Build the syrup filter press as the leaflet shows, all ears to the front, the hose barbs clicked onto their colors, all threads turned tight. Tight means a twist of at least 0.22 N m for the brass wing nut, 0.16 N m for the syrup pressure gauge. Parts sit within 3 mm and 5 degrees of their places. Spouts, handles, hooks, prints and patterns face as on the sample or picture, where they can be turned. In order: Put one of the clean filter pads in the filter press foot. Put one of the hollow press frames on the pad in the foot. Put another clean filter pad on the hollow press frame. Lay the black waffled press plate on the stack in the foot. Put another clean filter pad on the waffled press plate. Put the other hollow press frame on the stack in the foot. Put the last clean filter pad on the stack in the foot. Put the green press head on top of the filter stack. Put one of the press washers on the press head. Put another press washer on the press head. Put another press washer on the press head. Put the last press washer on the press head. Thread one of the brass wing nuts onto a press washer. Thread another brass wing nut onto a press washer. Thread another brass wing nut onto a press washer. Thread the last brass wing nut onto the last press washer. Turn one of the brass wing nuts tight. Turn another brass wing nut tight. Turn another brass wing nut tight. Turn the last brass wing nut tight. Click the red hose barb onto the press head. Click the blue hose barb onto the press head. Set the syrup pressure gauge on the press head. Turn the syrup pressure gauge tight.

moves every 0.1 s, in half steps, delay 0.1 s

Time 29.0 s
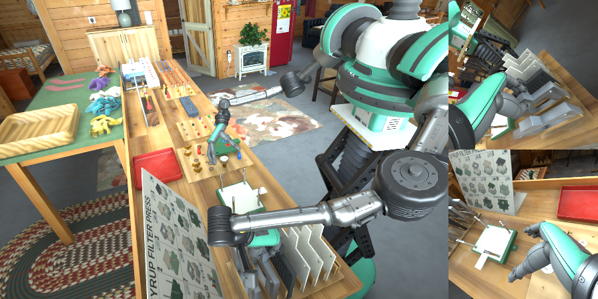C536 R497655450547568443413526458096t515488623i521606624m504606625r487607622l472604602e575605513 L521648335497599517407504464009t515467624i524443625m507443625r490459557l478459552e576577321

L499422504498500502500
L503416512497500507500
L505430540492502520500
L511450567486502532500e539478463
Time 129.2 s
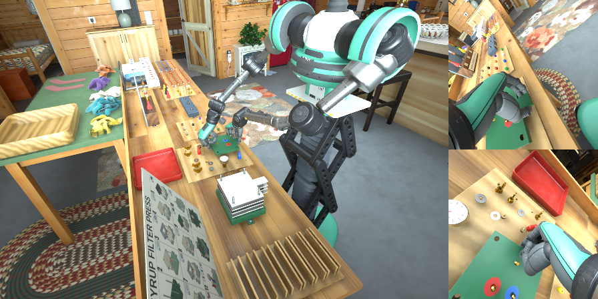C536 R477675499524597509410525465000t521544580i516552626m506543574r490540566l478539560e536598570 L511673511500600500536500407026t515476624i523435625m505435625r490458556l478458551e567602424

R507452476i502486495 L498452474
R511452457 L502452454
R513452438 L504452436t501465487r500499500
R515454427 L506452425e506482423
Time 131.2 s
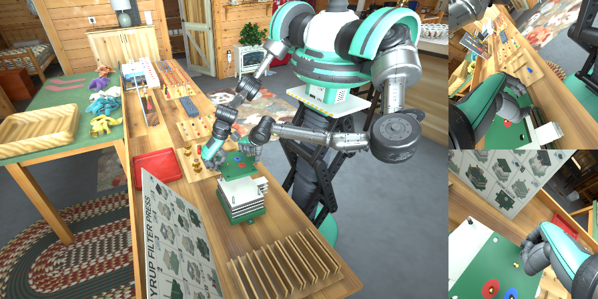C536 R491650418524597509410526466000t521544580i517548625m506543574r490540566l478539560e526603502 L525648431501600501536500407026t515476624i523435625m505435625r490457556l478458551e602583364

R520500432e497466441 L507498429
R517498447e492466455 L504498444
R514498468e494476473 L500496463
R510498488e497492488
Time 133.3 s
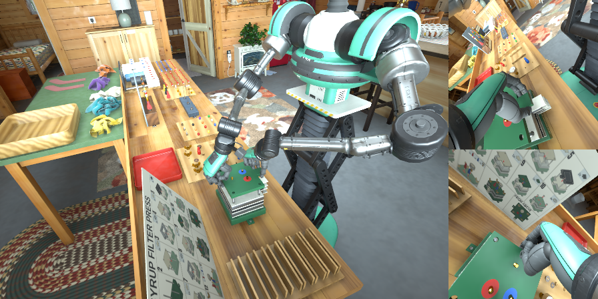C536 R494653405527596512412529464000t521544580i517548625m506543574r490540566l478539560e523594491 L528649418504600502538501408026t514476624i523435625m505435625r490457556l478458551e606580362

hold
R506500501i503486494 L494498499
R507504503e497498503 L492502500
R507508503e495496503 L492504502t500466487m500519491
R507508503e495496503 L494506499
R506508501e496498501 L493508497
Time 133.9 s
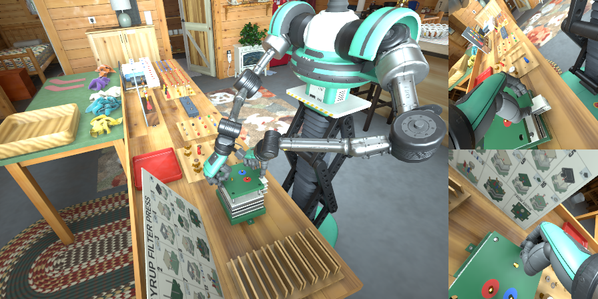C536 R494654405527596512412529464000t521544580i517548625m506543574r490540566l478539560e522593492 L528651418504600502538501408026t514476624i523435625m506435625r490457556l478458551e606581363

R506508499e496498501 L493506497
R508508498e496496501 L493506497
R506510501e496496501 L493508497
R506510501e498496500 L494506499
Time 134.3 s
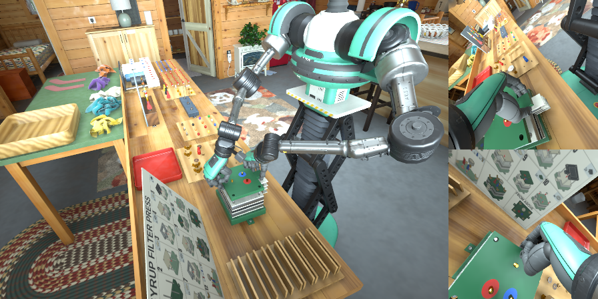C536 R494657405527596512412529464000t521544580i517548625m506543574r490540566l478539560e521592492 L528653418504600502538501408026t514476624i523436625m506436625r490457556l478458551e606582363

R508510500500500498500e498498500 L494506499
Re498498500 L493502497
R506500501i503485494
L494496499
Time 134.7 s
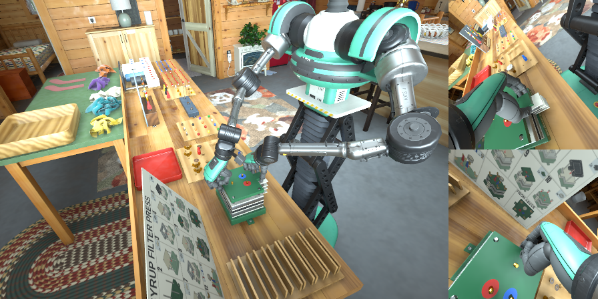C536 R494659405527596512412530464000t521544580i517548625m506543574r490540566l478539560e521592491 L528655418504600502538501408026t514476624i523436625m506436625r490457556l478458551e606583364

hold
Ri502487494
hold
Ri502486494
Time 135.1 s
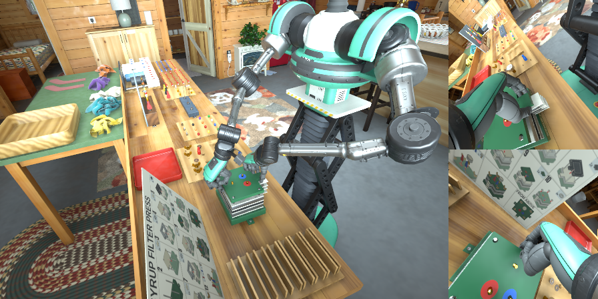C536 R493659405527596512411530464000t521544580i521547624m506543574r490540566l478539560e521592492 L528656418504600502538501408026t514476624i523436625m506436625r490457556l478458551e606583364

Ri499488494
hold
Ri501488495
hold
R505498497i501488495 L496494499
R499498496e496490493 L498496500
R495498495i502489495e494486491 L500500500
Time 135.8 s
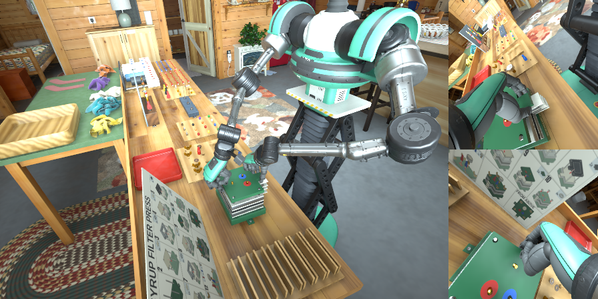C536 R493659405527595512412530464000t521544580i518546624m506543574r490540566l478539560e521591491 L528656418504600502538501408026t514476624i523436625m506436625r490457556l478458551e606583364

R492498493e494486491 L500504502
R492498493i501493497e496488491 L500506502
R493498495e496488493 L498506502
R493500497i501496498e497488495 L498504500
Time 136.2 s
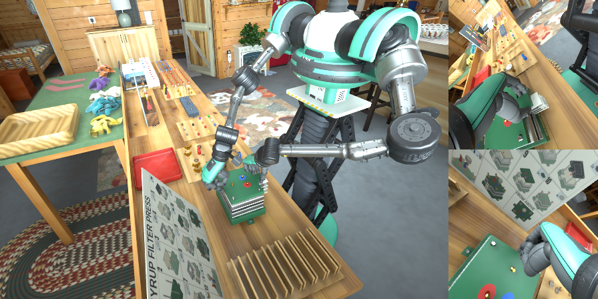C536 R492659404527595512412530464000t521543581i518541622m506543574r490540566l478539560e520588489 L528657418503600502539501408026t513476624i523436625m506436625r490457556l478458551e606583364

R494502499e497490495 L500506502
Ri499503501e498494498
Ri499506502
Ri499506502
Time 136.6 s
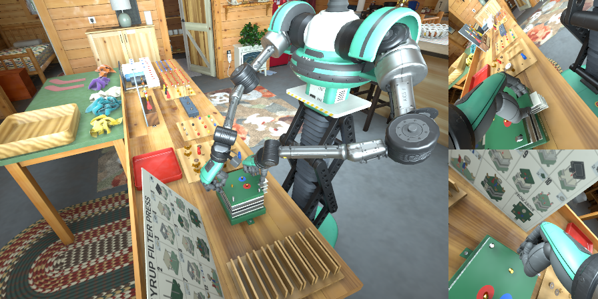C536 R491660403527595512412530463000t521543581i518543623m506543574r490540566l478539560e519587488 L528658418503600502539501408026t513477624i523436625m506436625r490457556l478458551e606584364

hold
Ri500502501 L500498500
hold
Lt502466488
Ri499501500
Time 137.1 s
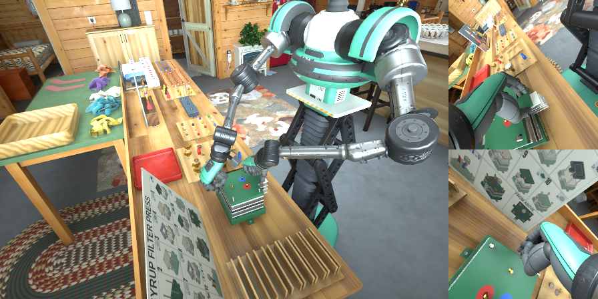C536 R491660404527595512412530463000t521544580i518547624m506543574r490540566l478539560e519587488 L528658418503600502539501408026t513477624i523436625m506436625r490457556l478458551e606584364

Lt502470490i499514495m500516492
R498496498 L500496502t500487497i500506498m500507497
R493490497 L500494502t500501500i500499500m499500500
R491486498e491486498 Lm499499500
R492486500e487484499 L502492500t500501500i499498500m500498500
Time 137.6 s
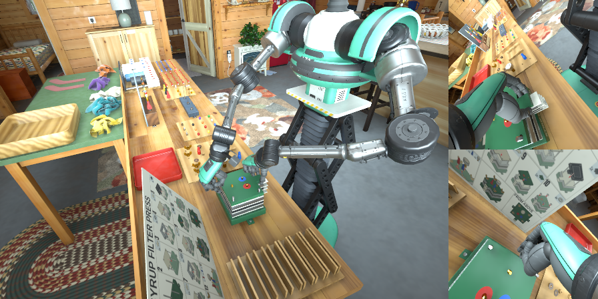C536 R489658403527595512412530463000t521544580i518546624m506543574r490540566l478539560e519585488 L528658418503600502539501408030t513479625i524435625m505434625r490457556l478458551e606584364

R495484503 L506480501t500501500i499498500m500498500
R494478510 L513466501t500503500i500495500m500495500
R493470516 L519456492503494497500t501506500i500490500m500490500r500500503l500500503
R492464520 L522454481507488492500t501504500i501491500r500501504l501502505
